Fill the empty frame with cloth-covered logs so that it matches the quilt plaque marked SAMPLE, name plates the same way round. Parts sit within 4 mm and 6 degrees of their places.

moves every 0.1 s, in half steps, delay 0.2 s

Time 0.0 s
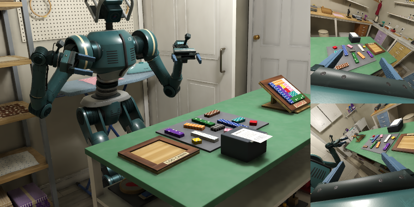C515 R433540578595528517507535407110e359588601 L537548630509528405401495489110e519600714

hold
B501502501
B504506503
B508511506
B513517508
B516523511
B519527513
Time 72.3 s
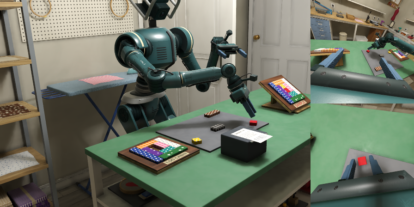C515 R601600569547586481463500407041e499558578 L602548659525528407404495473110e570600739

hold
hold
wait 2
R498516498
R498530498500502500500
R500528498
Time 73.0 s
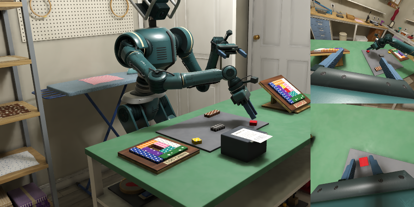C515 R602601569548586481463500407041e500559580 L602548659525528407404495473110e570600739

R502516500
R500506500
hold
hold
hold
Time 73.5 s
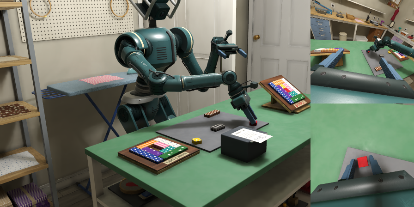C515 R602607569548586480462500407041e500561580 L602548659525528407404495473110e570600739

R500500500500500500460
hold
hold
hold
hold
hold
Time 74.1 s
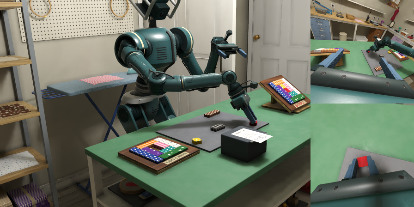C515 R601607569548586480462500407029e500561580 L602548659525528407404495473110e570600739

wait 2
R500484500
R498468498500502500500
R484450484502510500500
R464444466502522502500
R437450443502538504500
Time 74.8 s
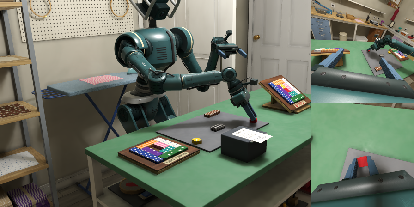C515 R601602568547586480461500408029e500560580 L602548659525528407404495473110e570600739

R417462425503550506500
R404476418503556506500
R398484417505560506500
R394492421505560506500
R393496426504560504500
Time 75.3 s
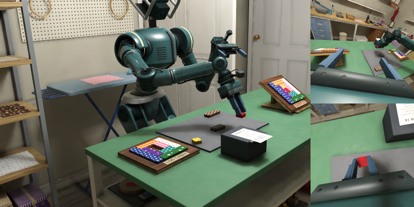C515 R581591551533588465427500431029e490555573 L602548659525528407404495473110e570600739

R389498426504560504500
R387498428506560503500
R388500434506560503500
R386502436506560503500
R385504441506560501500
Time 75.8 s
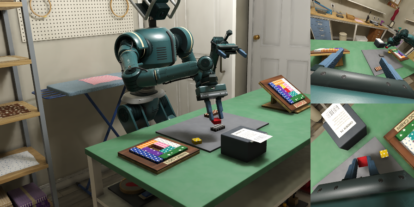C515 R551590531509590458402500480029e475553569 L602548659525528407404495473110e570600739

R385504445506560499500
R385506449506562499500
R384510451506562499500
R382518455506560499500
R387522458506558499500
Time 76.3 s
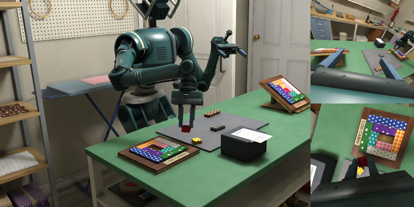C515 R520591517486593465407500536029e461552567 L602548659525528407404495473110e570600739

R410528468504548500500
R437532479502534498500
R467528490500516498500
R487518495500506500500
R498508500
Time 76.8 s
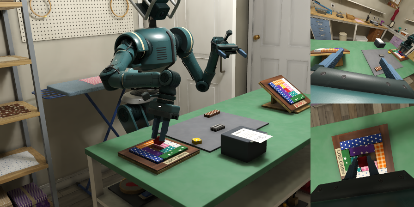C515 R496599508475594477430499572029e452551568 L602548659525528407404495473110e570600739

hold
hold
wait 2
R502504500
R502508502500500498500
R502510502
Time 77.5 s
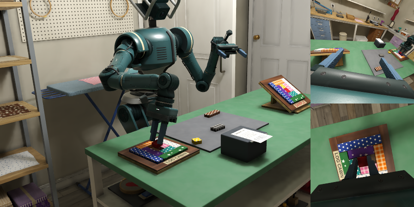C515 R496600508474594477431499573029e451552568 L602548659525528407404495473110e570600739

R500510500
R496508498
R493504495
R496500496494498505500
R502500500489498511500
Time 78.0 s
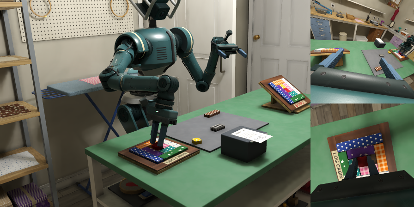C515 R495602508475594477431499573029e451552569 L602548659525528407404495473110e570600739

R504502504482500518500
R507504505480500520500
R506508503487500513500
R508514497
hold
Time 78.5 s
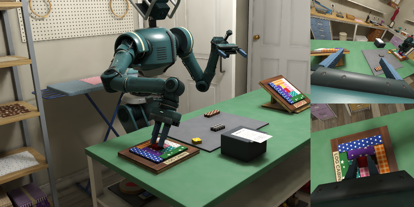C515 R496603509464587465430500572029e453554569 L602548659525528407404495473110e570600739

R502504498500500500500
hold
hold
R500500500500500500512
hold
hold
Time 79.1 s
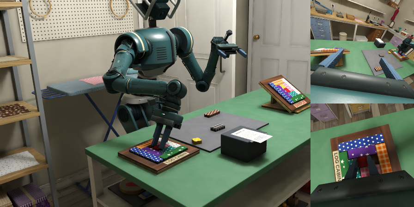C515 R497605508463586465431499572029e455555569 L602548659525528407404495473110e570600739

hold
hold
hold
R500486500
R502468502500498500500
R515450506500488500500
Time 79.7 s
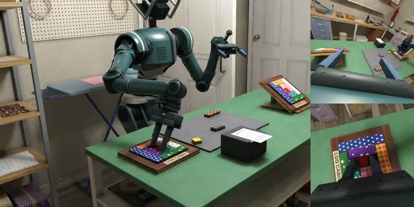C515 R497604508463586465431499572041e455555569 L602548659525528407404495473110e570600739

R531444511500474500500
R550454518500458500500
R563470525500446500500
R570486530500440500500
R572494532502440500500
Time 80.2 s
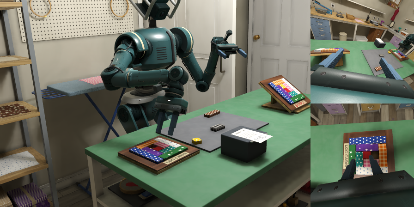C515 R505592511472586457416500554041e453551568 L602548659525528407404495473110e570600739

R572500534502440500500
R572504534502438498500
R571514536500438500500e496498500
R567524537500442500500
R552536530502454500500
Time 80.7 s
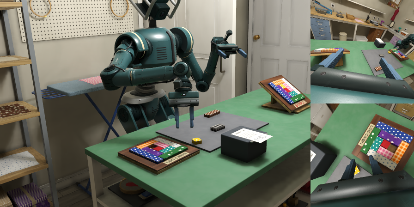C515 R524592520500587450400500500041e452551568 L602548659525528407404495473110e570600739

R534544520502470500500
R517536510500484498500
R506522503500494498500
R500508500
hold
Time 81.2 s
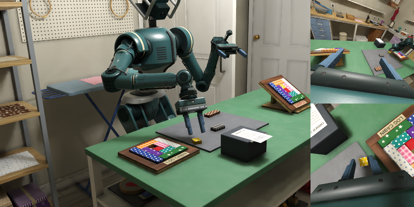C515 R535601525515587453405500469041e453553569 L602548659525528407404495473110e570600739

R500500500
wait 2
R500516500
R500530502
R500528502
R500516500
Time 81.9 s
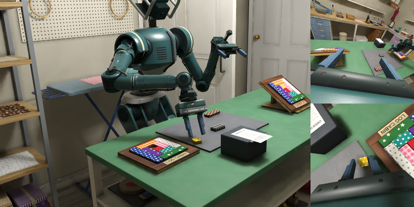C515 R535604525515587453405500469041e453554569 L602548659525528407404495473110e570600739

hold
R500502500
hold
hold
R500500500500500500460
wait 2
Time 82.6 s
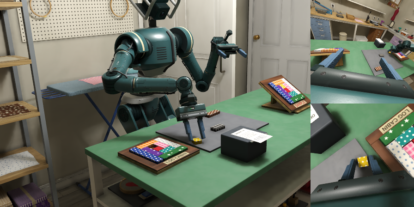C515 R535607525515587453405500469041e453555569 L602548659525528407404495473110e570600739

hold
hold
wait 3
R500484500
R498466500
R490446497502496502500
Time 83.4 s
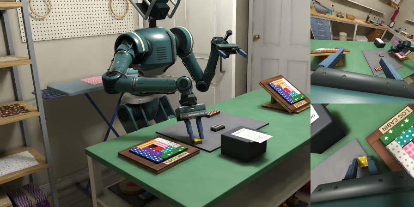C515 R535607525515587453405500469029e453555569 L602548659525528407404495473110e570600739

R477434491503492506500
R448438482505484509500
R418450473506476515500
R397470465506470517500
R391490466506468519500
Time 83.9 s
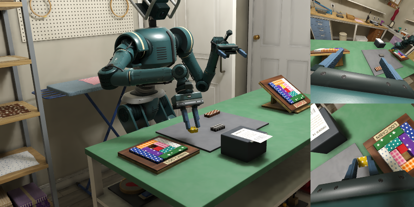C515 R529593524515588456407497463029e448549568 L602548659525528407404495473110e570600739

R390510468504466522500
R396524471502468520500
R419536479502476516500
R450542488501486510500
R477534495501494506500
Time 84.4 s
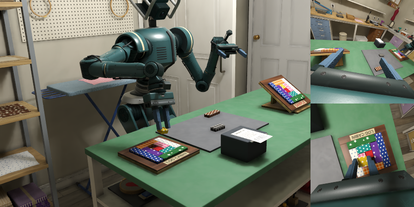C515 R501592515511593464424484438029e430539573 L602548659525528407404495473110e570600739

R492520497500498502500
R500508500
hold
hold
hold
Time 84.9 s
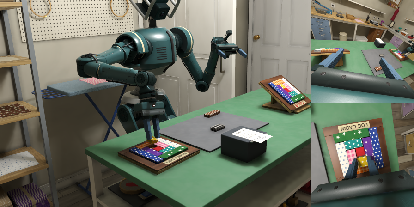C515 R494599514509593465429481432029e427538574 L602548659525528407404495473110e570600739

R500500500
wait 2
R500508498
R498514498
R498516500498500502500
R500512500
R506506499
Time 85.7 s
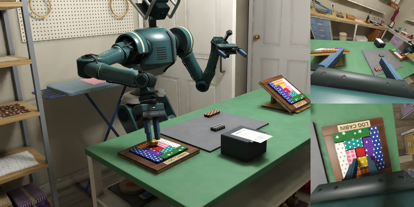C515 R494601513508593465429481432029e427538574 L602548659525528407404495473110e570600739

R510502499502500498500
R506502499501498488500
R500502500500498480500
R496504500499498476500
R496504500499498476500
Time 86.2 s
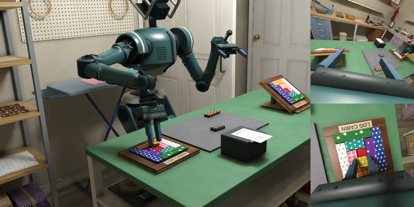C515 R495602513513593464428484432029e427539574 L602548659525528407404495473110e570600739

R494504501499498476500
R494504501500498478500
R494508501500500486500
R496512500
hold
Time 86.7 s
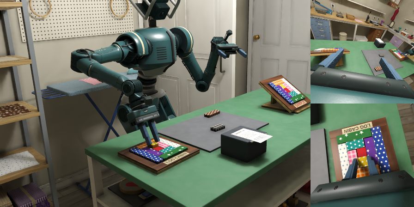C515 R493603513533587464428499431029e420533578 L602548659525528407404495473110e570600739

R500504500
hold
hold
R500500500500500500512
hold
hold
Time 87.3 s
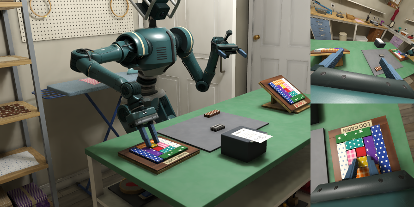C515 R493605513533587464427500431029e420532579 L602548659525528407404495473110e570600739

hold
hold
hold
R500486500
R500468500
R500452502
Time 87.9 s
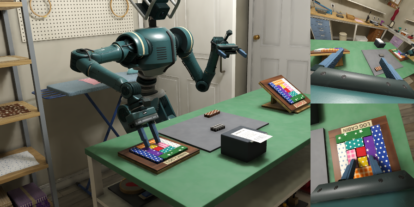C515 R493605513533587464427500431041e420532579 L602548659525528407404495473110e570600739

R500442504
R497426510
R496414519
R492412533
R489422546
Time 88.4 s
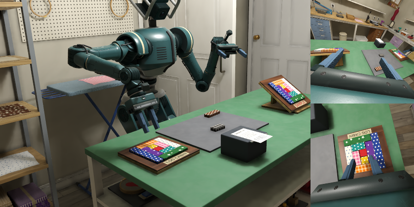C515 R493589515533587464427500431041e417528581 L602548659525528407404495473110e570600739

R490446551e471472529
R491472549e479478525
R494490533e484486518
R496498517
R499500506
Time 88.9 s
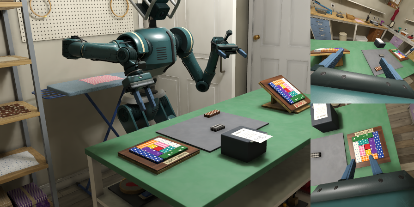C515 R490574527533587464427499432041e410520588 L602548659525528407404495473110e570600739

hold
hold
hold
hold
hold
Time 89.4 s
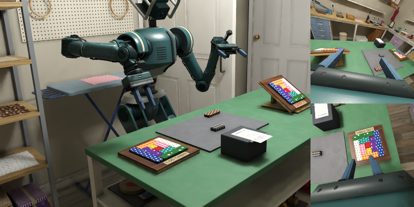C515 R490574528534587464427500431041e409519589 L602548659525528407404495473110e570600739

hold
hold
hold
hold
hold
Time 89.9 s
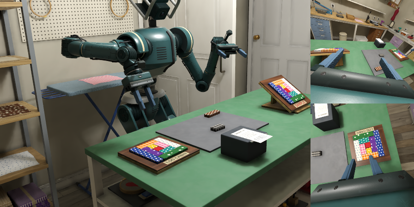C515 R490574528534587464427500431041e409519589 L602548659525528407404495473110e570600739

done
